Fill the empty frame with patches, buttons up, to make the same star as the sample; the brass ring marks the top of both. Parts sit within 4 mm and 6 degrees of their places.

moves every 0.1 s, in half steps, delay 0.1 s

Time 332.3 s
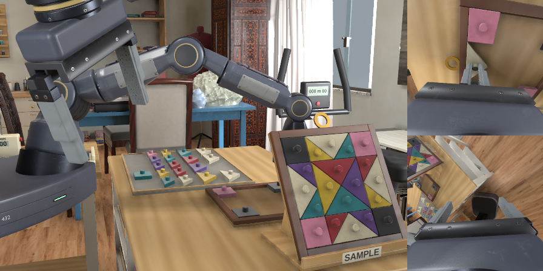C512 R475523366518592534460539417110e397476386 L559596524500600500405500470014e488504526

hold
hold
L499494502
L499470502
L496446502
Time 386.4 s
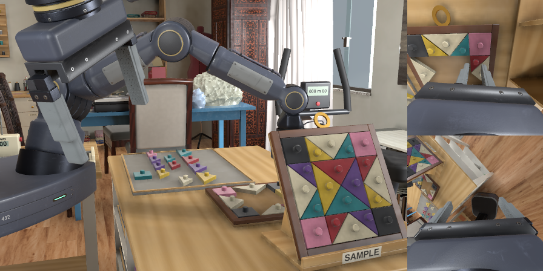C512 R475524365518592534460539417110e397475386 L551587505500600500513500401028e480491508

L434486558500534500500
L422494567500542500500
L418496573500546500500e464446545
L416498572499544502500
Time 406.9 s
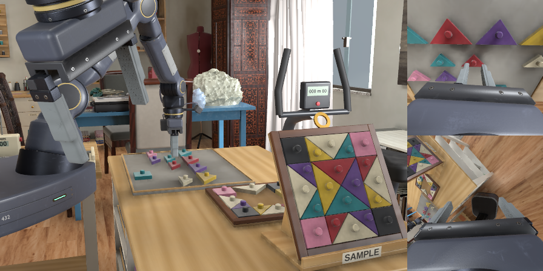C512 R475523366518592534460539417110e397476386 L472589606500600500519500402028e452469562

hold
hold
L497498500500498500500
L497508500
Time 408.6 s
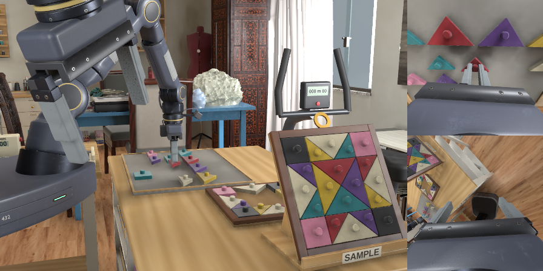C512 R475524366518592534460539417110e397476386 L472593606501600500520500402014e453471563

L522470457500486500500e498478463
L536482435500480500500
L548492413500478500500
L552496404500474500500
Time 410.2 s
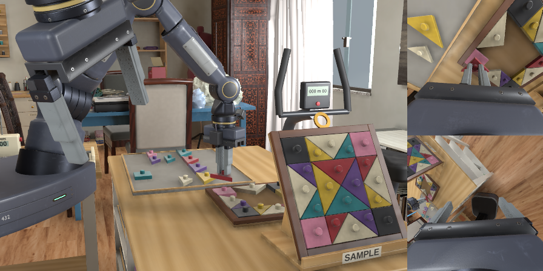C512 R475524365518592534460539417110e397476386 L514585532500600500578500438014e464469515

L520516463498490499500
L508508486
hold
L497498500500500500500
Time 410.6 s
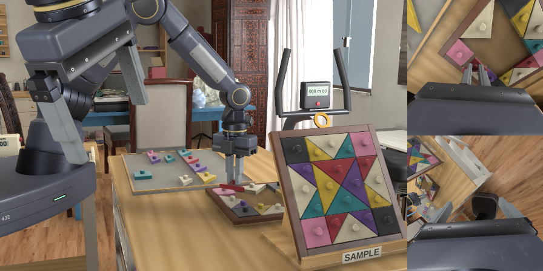C512 R475524365518592534460539417110e397476386 L519589523500600500583500445014e466473508

hold
hold
L499514502
L499528502
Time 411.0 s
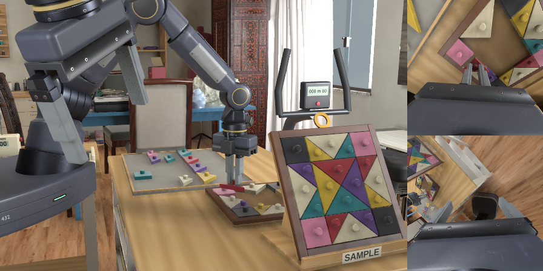C512 R475524365518592534460539417110e397476386 L519589523500600500583500445014e466473508

L499530502
L499520502
L494514501
L492510501
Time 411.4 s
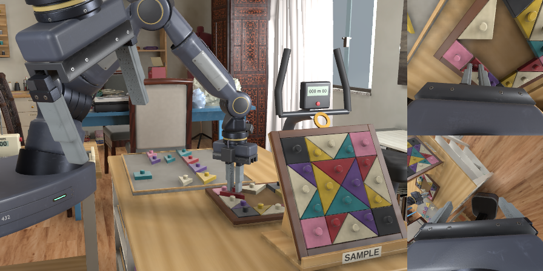C512 R475524365518592534460539417110e397476386 L519594523500600500583500445014e469476508

L494506501
L497504500500498500514
hold
hold
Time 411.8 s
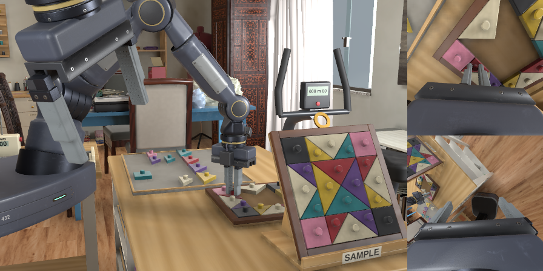C512 R475524365518592534460539417110e397476386 L518596523500600500584501445014e470477508

L499498502
hold
hold
L499494502
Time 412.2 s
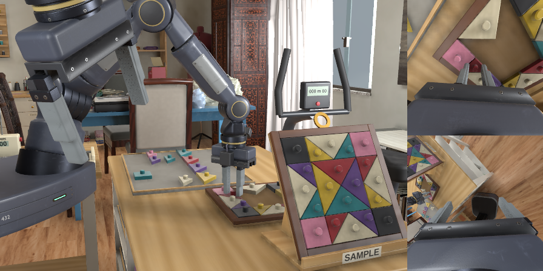C512 R475524365518592534460539417110e397476386 L518596523499600500584501445028e470477508

L499470502
L498448503
L490450513498498499500
L483464530500492500500
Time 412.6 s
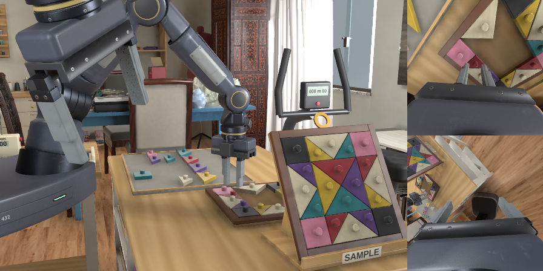C512 R475524365518592534460539417110e397476386 L518588524500600500584500446028e466472509

L471478556500488500500
L461488578500484500500
L453494592500482500500
L450498600500480500500
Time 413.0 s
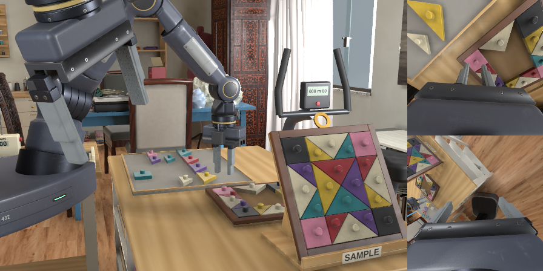C512 R475524365518592534460539417110e397476386 L511585537500600500589500454028e463468515

L447500600500478500500
L448500599500478500500
L450498600500480500500
L449498602502480501500
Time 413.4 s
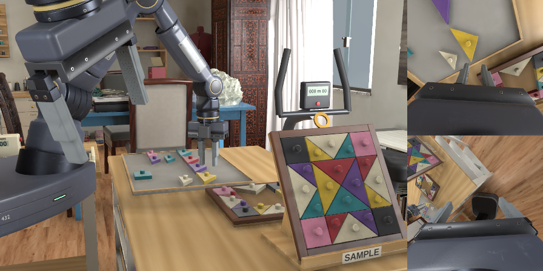C512 R475524365518592534460539417110e397476386 L500585559500600500595500469028e461466527

L449498602502480501500
L448500599500480500500
L448500599500478500500
L449498602500478500500e505516544
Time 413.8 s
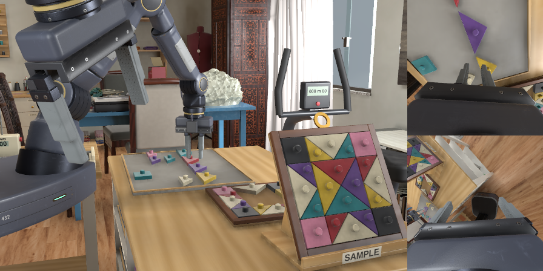C512 R475524366518592534460539417110e397476386 L489585581500600500599500484028e460466539

L450498600500480500500
L449498602503480500500
L449498602503480500500
L448500599500480500500
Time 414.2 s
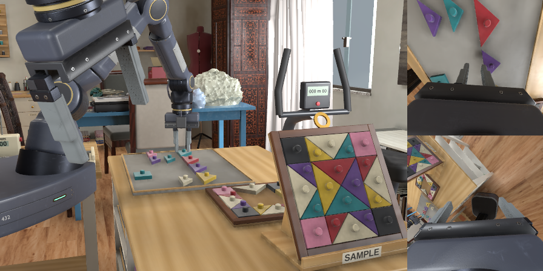C512 R475523366518592534460539417110e397476386 L477585606500600500600500502028e461472552

L452504594500480500500
L453508590500480500500
L463518570500484500500
L473524550500490500500
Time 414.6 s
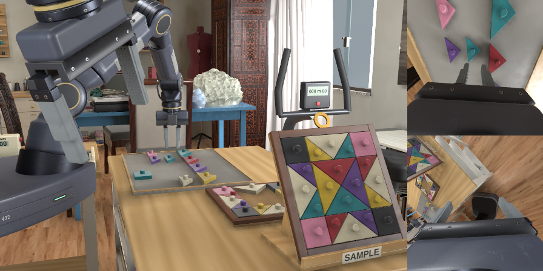C512 R475523366518592534460539417110e397476386 L468587625500600500599500516028e462480564

L485518526
L495504506
hold
L498498499
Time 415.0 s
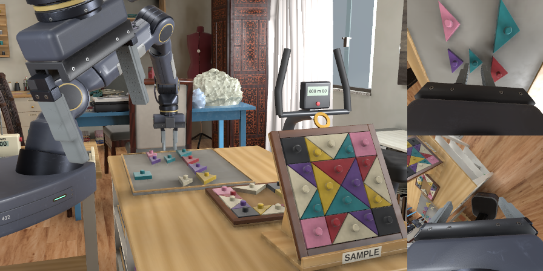C512 R475523366518592534460539417110e397476386 L466590628500600500598500518028e463483567

L497502500
L498518499
L498532499501500498500
L498530499
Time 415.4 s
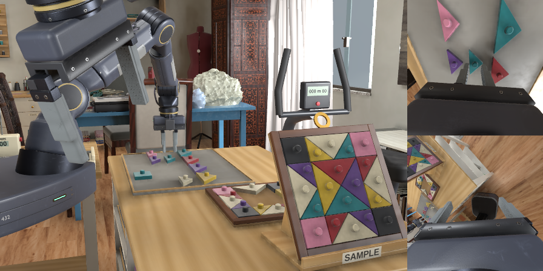C512 R475524366518592534460539417110e397476386 L466593628500600500598500518028e463484568

L497520498500500500484
L496508499
hold
hold
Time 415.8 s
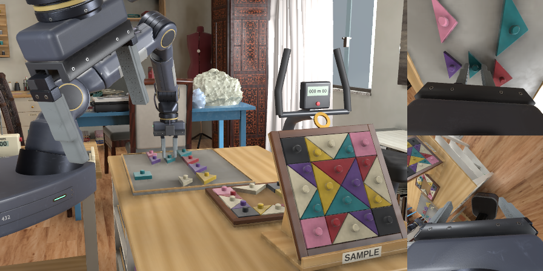C512 R475523366518592534460539417110e397476386 L466597628500600500598500518026e464486569

hold
hold
L498494499
L498470499
L500448497
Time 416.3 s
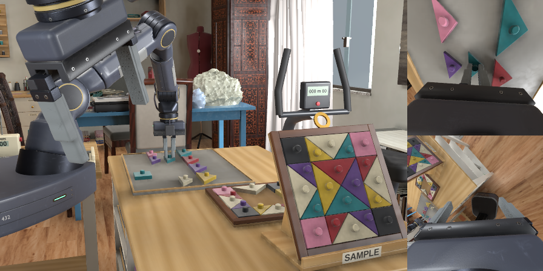C512 R475523366518592534460539417110e397476386 L466596628500600500598500518014e464486569

L505448486501510498500
L514460471500522500500
L527476450500538500500
L540488430500550500500e495466456
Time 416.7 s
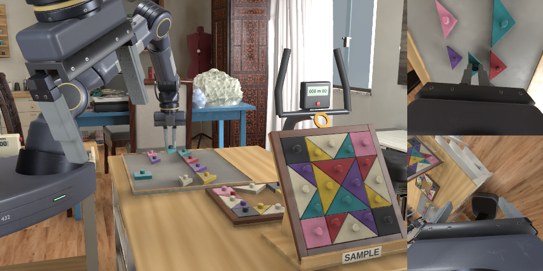C512 R475523366518592534460539417110e397476386 L468587625500600500599500510014e461479564

L550494417500558500500e498468453
L552496411500562500500
L553498410500562500500
L553500410500562500500
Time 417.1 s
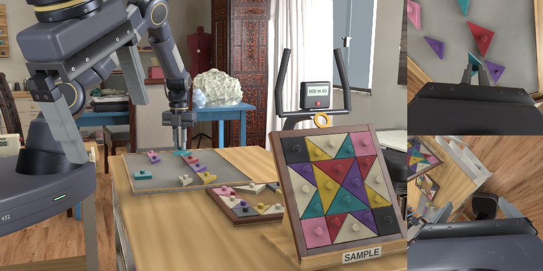C512 R475524366518592534460539417110e397476386 L479585608500600501595500468014e460471555

L553498410500564500500
L553498410497564500500
L554498408497564500500
L553500410500562500500
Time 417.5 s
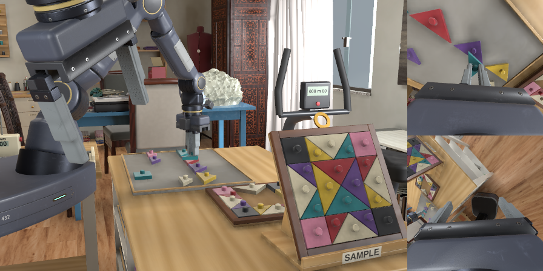C512 R475524366518592534460539417110e397476386 L491585588500600500568500427014e458467548

L554498408500564500500
L553498410500564500500
L553498410498564499500
L553498410498562499500
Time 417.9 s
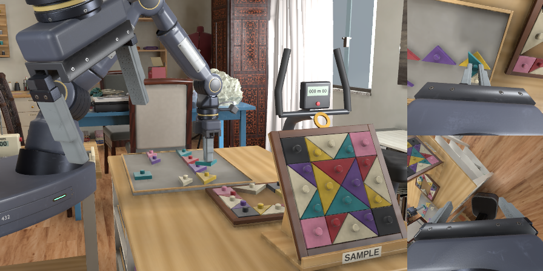C512 R475524366518592534460539417110e397476386 L505585565500600500520500402014e460467540

L552498411500562500500
L553500410500564500500
L552502411498562499500
L547506420498556499500
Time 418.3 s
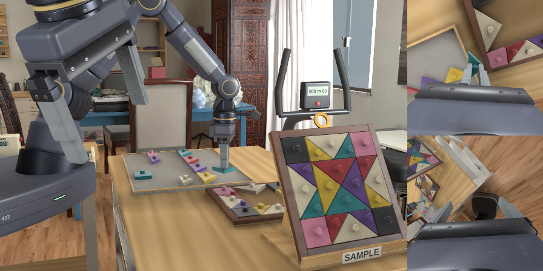C512 R475524365518592534460539417110e397476386 L515585548500600500477500403014e463469535

L536514435500544500500
L525520454501532498500
L512514477500518497500
L504502495498504499500
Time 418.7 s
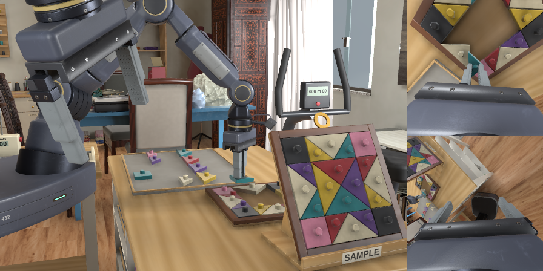C512 R475524365518592534460539417110e397476386 L524588533500600500445500416014e469473530

hold
hold
L498514503
L498528503e517518488
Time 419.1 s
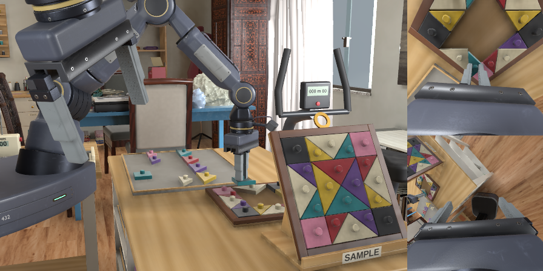C512 R475523366518592534460539417110e397476386 L524589532500600499444499417014e469474530

L498528503502502501500e517518488
L499518502
L496514505501500498500
L495510504
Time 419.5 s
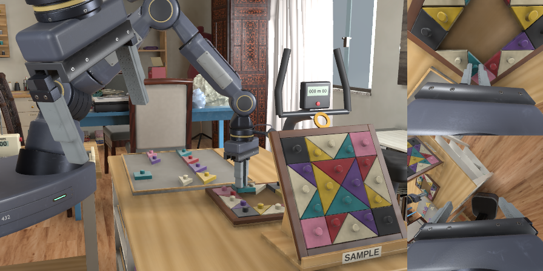C512 R475524365518592534460539417110e397476386 L524594533499600500443500418014e472477529

L495506504
L497502500500500500514
L497502500
hold
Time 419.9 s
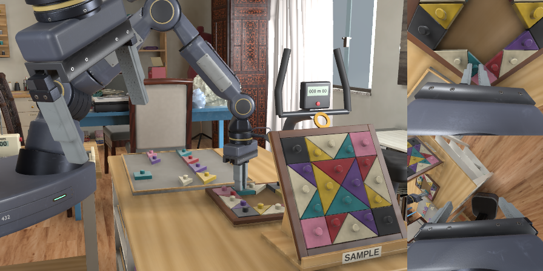C512 R475524365518592534460539417110e397476386 L524596533500600500443500418014e473478529

L499498502
hold
hold
L497494500
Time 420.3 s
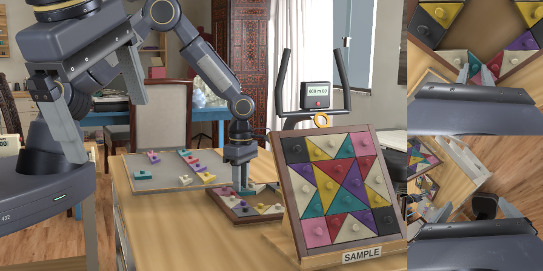C512 R475524365518592534460539417110e397476386 L524596533500600500443500418028e473478529

L497470500
L496448502
L489448512500492500500
L478462526500484500500
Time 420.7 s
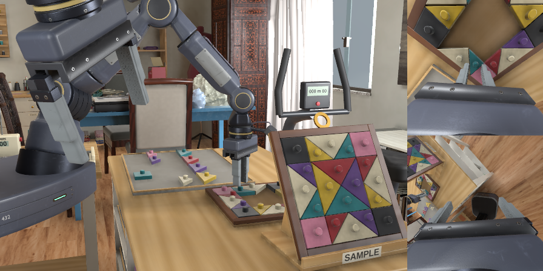C512 R475524365518592534460539417110e397476386 L524591534500600500443500418028e470474530

L461478548500474500500
L447488568500466500500
L437494580500462500500
L432498587500458500500
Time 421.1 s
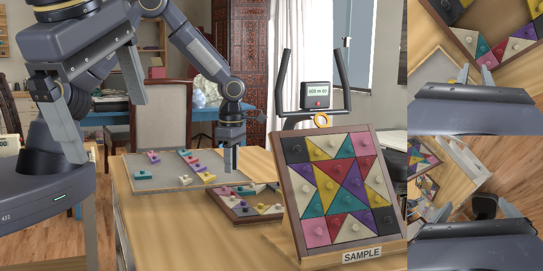C512 R475524365518592534460539417110e397476386 L516585543500600500459500409028e463468534

L428500589500456500500
L430500587500458500500
L430498587500458500500
L432498584500458500500
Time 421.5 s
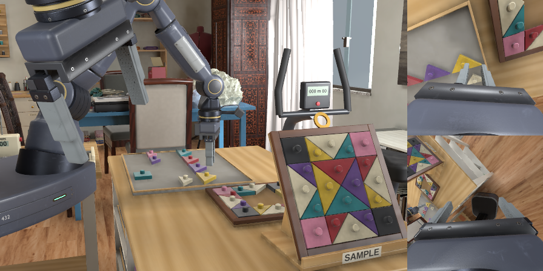C512 R475524366518592534460539417110e397476386 L501585562500600500490500400028e457465542

L430498587500456500500
L432498587500458500500
L432498587500458500500
L430500587500456500500
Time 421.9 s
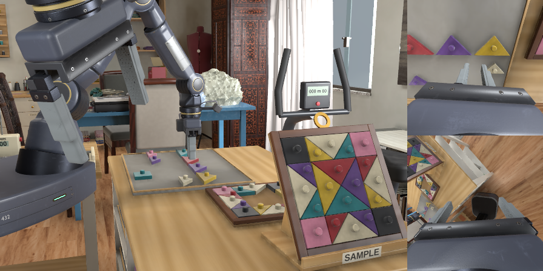C512 R475523366518592534460539417110e397476386 L487585581500600500523500403028e452463549

L430500587500458500500
L431498588500458500500
L431498586500458500500
L431500586502458501500e510524530
